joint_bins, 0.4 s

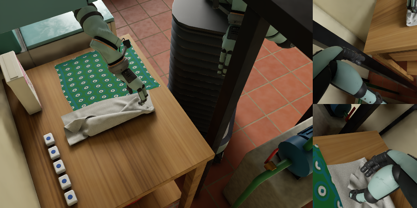R joints 28 60 -47 110 82 -50 -8, 401 -194 33, 1 1 -100, 46 89 1, 40, tips 13 13 104, 18 65 105, 3 65 105. L joints 8 5 -53 143 87 153 154, 275 51 144, 0 0 -100, -100 0 0, 81, tips 13 10 103, 18 -89 104, 3 -89 105. Torso joints 258. Camera 904 21 783, -54 -16 -83, -28 96 0

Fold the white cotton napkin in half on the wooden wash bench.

123 122 126 121 121 134 123 127 128 128 128 128 128 128 128 128 128 129 129 128 128 129 128 130 255 128 128 128 128 128 128 128 128 128 129
